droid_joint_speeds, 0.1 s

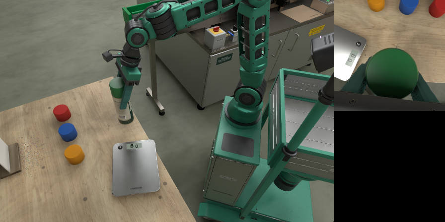R joints 10 9 48 102 9 51 167, 752 253 164, 26 22 -94, 66 -75 0, 65. Camera 397 792 800, 20 -63 -75, -96 -30 0

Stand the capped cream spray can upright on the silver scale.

[-0.22, -0.03, 0.18, 0.02, 0.04, -0.08, 0.21, 0.55]
